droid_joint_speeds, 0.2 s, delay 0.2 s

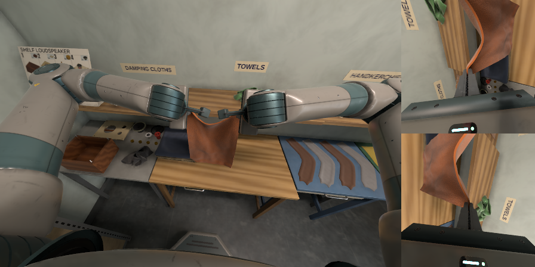R joints 92 32 -85 140 48 -106 12, 570 -109 1257, 74 -1 -67, 67 -1 74, 3. L joints 92 32 -86 140 48 -105 11, 572 107 1258, 74 -1 -67, -67 0 -74, 3. Torso joints 885. Base. Camera 135 9 1609, 67 7 -74, 10 -100 0

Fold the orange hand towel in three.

[0.00, 0.00, 0.00, 0.00, 0.00, 0.00, 0.00, 1.00, 0.00, 0.00, 0.00, 0.00, 0.00, 0.00, 0.00, 1.00, 0.000, 0.000, 0.000, 0.00]
